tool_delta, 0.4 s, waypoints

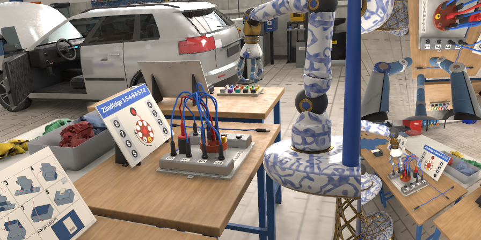R 265 346 1613, -6 100 5, -61 -8 79, 42, tips 0 -29 146, 25 15 147, -25 14 147. Base. Camera 1496, -3 30 95, 100 9 0

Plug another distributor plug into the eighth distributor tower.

R500500500500500500501t500500500i500500500m500501500 B478411525
